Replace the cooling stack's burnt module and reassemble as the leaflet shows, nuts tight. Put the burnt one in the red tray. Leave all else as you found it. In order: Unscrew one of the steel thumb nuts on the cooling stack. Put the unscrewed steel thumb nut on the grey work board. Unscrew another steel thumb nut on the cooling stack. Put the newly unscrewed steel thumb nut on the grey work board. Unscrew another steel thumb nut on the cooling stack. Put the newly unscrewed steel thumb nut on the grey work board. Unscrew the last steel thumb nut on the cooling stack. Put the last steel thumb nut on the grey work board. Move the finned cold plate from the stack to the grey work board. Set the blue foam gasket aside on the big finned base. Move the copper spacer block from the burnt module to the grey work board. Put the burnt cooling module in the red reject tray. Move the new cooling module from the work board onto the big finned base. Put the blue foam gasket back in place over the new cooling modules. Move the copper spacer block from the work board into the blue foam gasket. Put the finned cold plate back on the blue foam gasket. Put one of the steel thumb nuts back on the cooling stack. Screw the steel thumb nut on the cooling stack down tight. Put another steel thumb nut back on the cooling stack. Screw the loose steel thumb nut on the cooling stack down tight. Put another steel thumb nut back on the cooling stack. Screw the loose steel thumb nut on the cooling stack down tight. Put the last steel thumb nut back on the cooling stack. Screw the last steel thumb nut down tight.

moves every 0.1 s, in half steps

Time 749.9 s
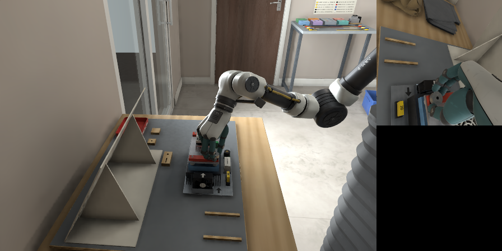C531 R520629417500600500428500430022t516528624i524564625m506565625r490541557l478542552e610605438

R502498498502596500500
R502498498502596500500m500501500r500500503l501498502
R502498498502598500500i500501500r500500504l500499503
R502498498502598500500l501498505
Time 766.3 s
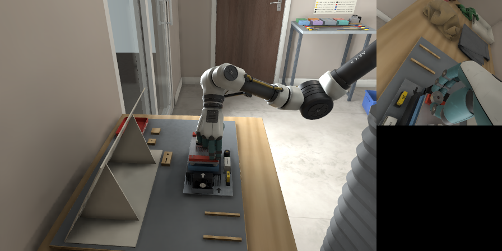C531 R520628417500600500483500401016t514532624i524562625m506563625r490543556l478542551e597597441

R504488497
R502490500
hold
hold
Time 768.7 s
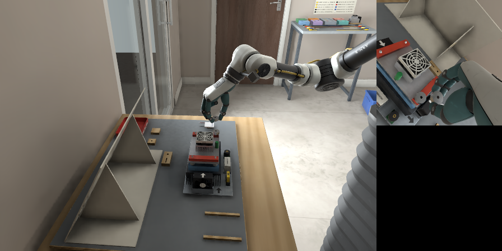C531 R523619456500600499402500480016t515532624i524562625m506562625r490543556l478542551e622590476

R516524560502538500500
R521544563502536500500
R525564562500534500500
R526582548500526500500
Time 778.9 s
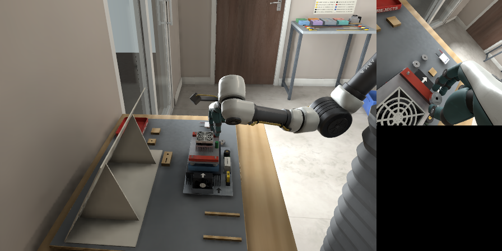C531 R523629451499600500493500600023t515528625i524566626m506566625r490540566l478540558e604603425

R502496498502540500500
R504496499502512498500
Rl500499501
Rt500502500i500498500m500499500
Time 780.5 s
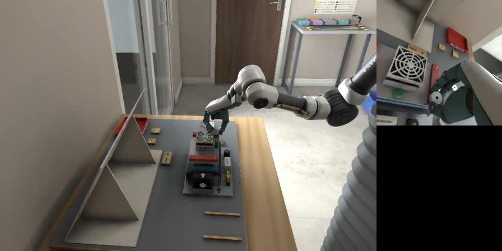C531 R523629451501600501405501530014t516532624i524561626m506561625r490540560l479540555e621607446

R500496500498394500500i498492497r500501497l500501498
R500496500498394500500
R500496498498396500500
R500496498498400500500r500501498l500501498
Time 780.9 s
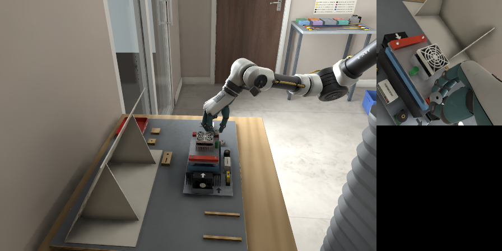C531 R523629451501600501410501457014t516532624i524561625m506562625r490541558l478541553e623596469

R500496498496422501500
R500496498496458501500
Rt499514496i499493498r500501499
hold
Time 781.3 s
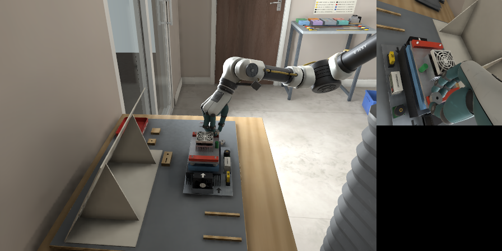C531 R523629451500600500425500434014t516532624i524561625m506561625r490542556l478542551e619591474

hold
R500496498500502500500t499508498i499496499m500497499
R500496498500510500500t500501500i499500500m500499500
R500496498502542500500t500498500i500502500m500502500
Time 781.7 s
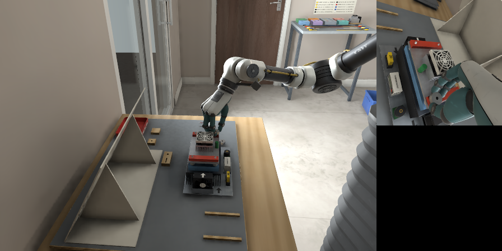C531 R523629451500600500421500439016t515530625i524561626m506562625r490543556l478542551e619591474

R502498500502576500500t500497500i500504500m500504500
R502498498500596500500
R502498498500604500500m500502500
R500498498502608500500i500502500r500499502l500499501
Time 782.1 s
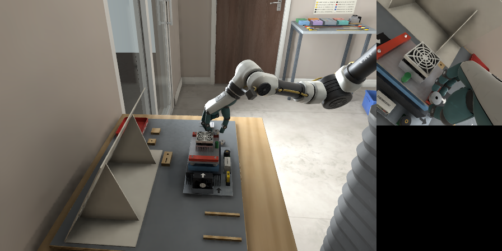C531 R523629451500600499400500493022t515528625i524565626m506565625r490543556l478542551e624601463

R500498498502608500500r500497504l500500503
R501498496502608500500m500501500r500498506l500499504
R502498498502606498500r500499504
R502498498502606498500r500500502l501497504
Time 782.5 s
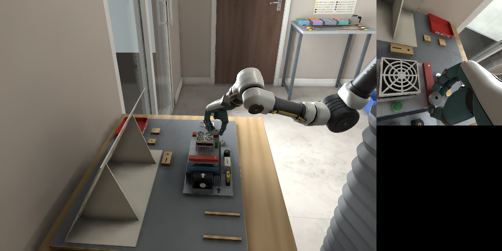C531 R523629451500600499423501564023t515528625i524566626m506566625r490540562l478541555e618608438

R500498498502608498500r500500502l501498503
R501498496504606497500l501499503
R502496498504604497500r500500502
R502496498502572500500r500500502l500500502
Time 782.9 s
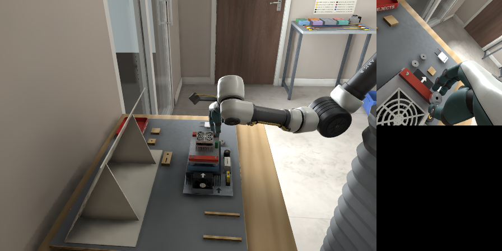C531 R523629451500600500489500599024t515528625i524566626m506566625r490540564l479539558e604603425

R502496498502534500500r500500502
hold
hold
hold
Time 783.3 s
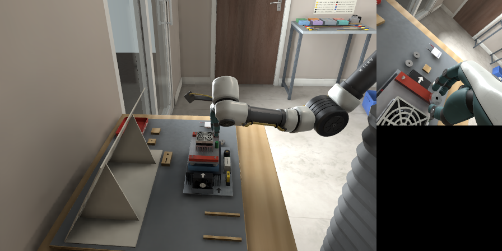C531 R523629451500600500504500600023t515528625i524566626m506566625r490540566l478539560e600601423

hold
R502496498500496500500t500506500i500494500m501496501
hold
R502496500500496500500i499494500m500495500
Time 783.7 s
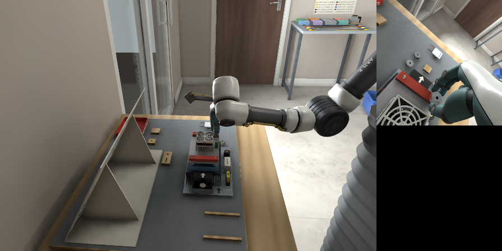C531 R523629450500600500502500600018t515531625i524562626m507564626r490540566l478539560e601601423

R502498500500488500500t500504499i499498499m500498499
R502498500498454500500t501509497i499496498m499496498r500500499l500501498
R504498499498418500500t501515495i499494498m500494497r500500497l501500497
R504496499500400500500t501515495i499494498l501501497
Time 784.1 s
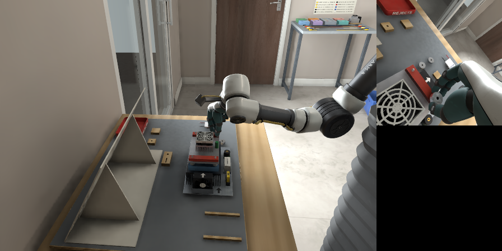C531 R523629450500600499462501593015t516532624i524561625m506563625r490540564l479539558e607605426

R504496499500396500500t500516495i499494498m500494497r500500497l501501497
R502496502500394502500t499515495i499493498r500500497
R502496502500394502500l500500498
R502496500500394502500i499494498r500500497l500500498
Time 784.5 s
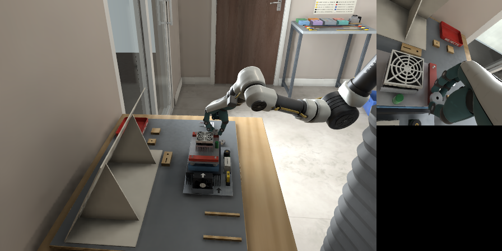C531 R523629450501600500409501541014t517532624i524561625m506562625r490540561l479540555e620608442

R502496500500392500500
R500496500498392500500t498515495m500494498r500501497l500501498
R500496500498394500500
R500496500498398500500
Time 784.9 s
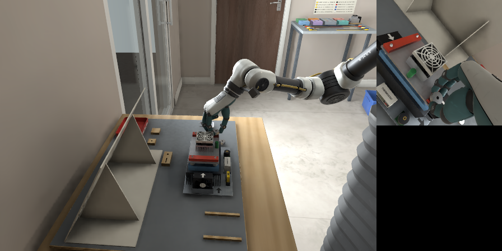C531 R523629450501600501406501466014t516532624i524561625m506563625r491541558l479541553e623598467

R500496500498406500500r499501499l500501498
R500494500496436503500
R500494498498472502500
Rt498514495r500501499
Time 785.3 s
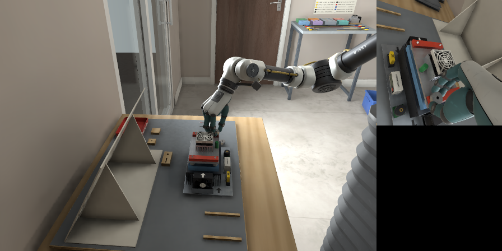C531 R523629451500600500425500434015t516532624i524561625m507563625r490542557l478542551e619591474

hold
R498496498t498512497i499495499m500494498
Rt499505499i500498500m500497499
R500496500500506498500t500499500i500501500m500501500r500499501
R500498500500536498500t500498500i500503500m500503500
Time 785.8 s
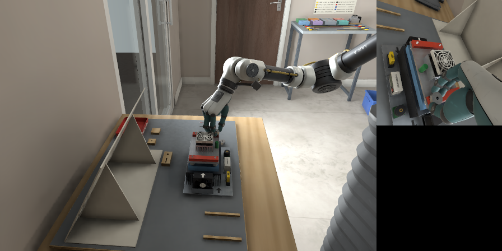C531 R523629451500600500424500435016t516531625i524561626m507563625r490542556l478542551e619591474

R500498500500570500500t500497500i500504500m500503500
R502498498500592500500
R501496496500602500500
R501498496502606500500r500500502l500499501
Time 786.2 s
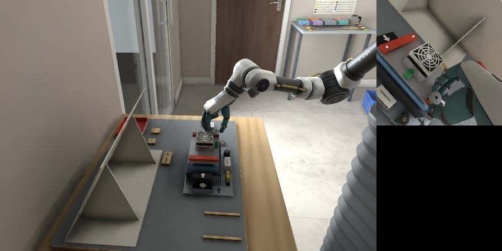C531 R523629451500600499401500489022t516528625i524565626m507566625r490541557l478542551e624600464

R501498496502606500500l500498504
R500498498502606500500r500499506l500499503
R500498498502606498500t499500500r500499504l501499505
R502498498502608498500i499501500
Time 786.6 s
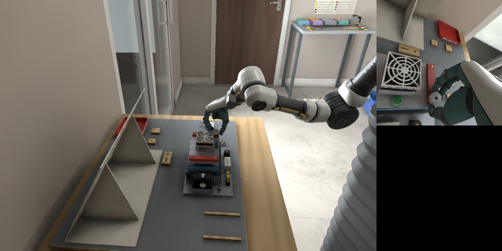C531 R523629451500600498421501561023t516528625i524565626m507566626r490540562l478540555e619608440

R501498496504608497500r500500502l500500503
R501498496504608497500r500500502l500500502
R499496496502606498500r500500502
R502496498502580498500r500500502l501499502
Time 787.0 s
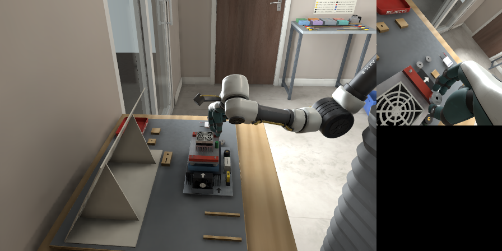C531 R523629451500600499486501599023t515528625i523566626m507566626r490540564l478540558e604603425

R502496498502540498500r500500502
hold
R504496499500500500500
hold
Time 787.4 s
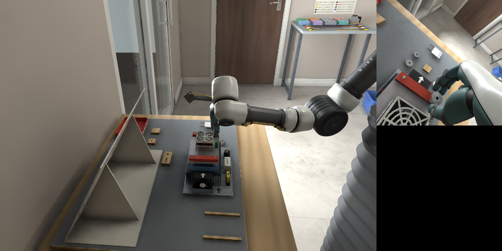C531 R523629451500600500503500600023t515528625i523566626m507566626r490540566l479539559e600601423

Rt500502500i500498500m500498500
R502496498500498500500t500506500i500494500m500494500
R502496498500496500500
R502496498500496500500t500502499i500499499m500499499
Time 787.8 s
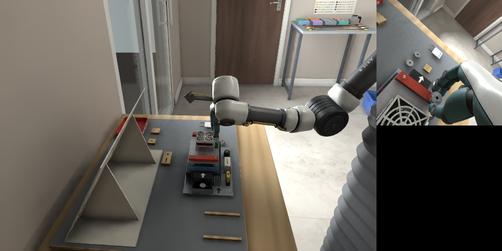C531 R523629451500600500502500600018t515530625i523562626m507563626r490540566l479539559e601601423

R502496500500496500500t501506498i500498499m499498498r500500499l500500499
R502498500500470500500t501512496i499496498m499496497r500500497l500500498
R502496500500430500500t501515495i499494498m499494497l501500497
R504496499500404502500m500495498r500500497
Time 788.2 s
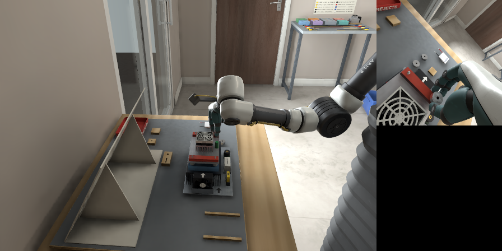C531 R523629450501600499478501598016t515531624i523562625m506562624r490540564l479539558e605604425

R504496501500396502500r500500497l501500497
R502496502500394502500m500495498r500500497
R502496502500392502500r500500497l500500498
R502494500500394502500m500495499r500500497l500500498
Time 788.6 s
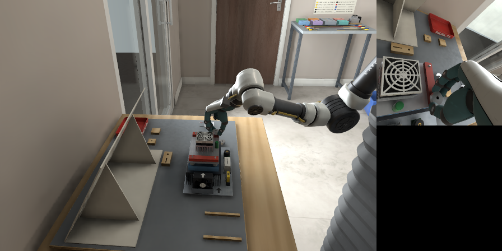C531 R523629450500600500417500556016t516531624i523562625m506562624r491540560l479539555e619608440

R502496500500392500500
R500496500498392500500t499514496r500501498l500501498
R500496500498392500500
R500496500498398500500
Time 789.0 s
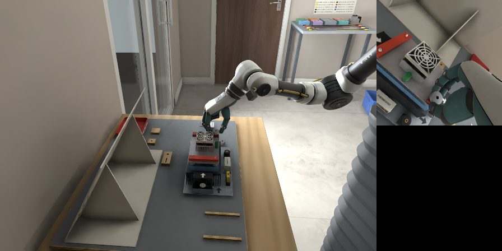C531 R523629451501600501402501483016t516531624i523562625m506562625r491540558l479540552e624599465

R500496498498400500500t498513496i499494498r499501499l500501499
R500496498498420500500
R500494498498456500500
R500494498498486500500m500495498r500501499l500501499
